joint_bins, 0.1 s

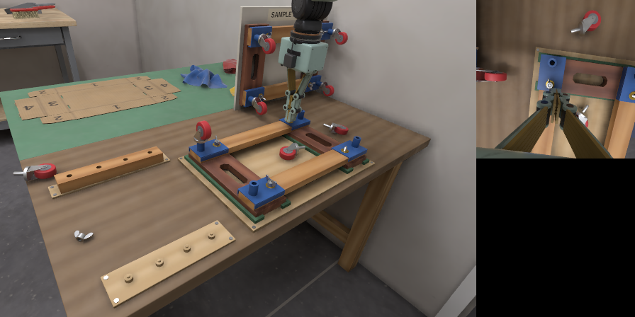R joints 19 59 71 0 50 -108, 951 -312 892, 0 0 -100, -100 0 0, 0. Torso joints 180. Base. Camera 358 417 1297, 64 -55 -54, -62 -78 7

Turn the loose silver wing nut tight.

127 131 121 128 132 129 0 128 128 128 128
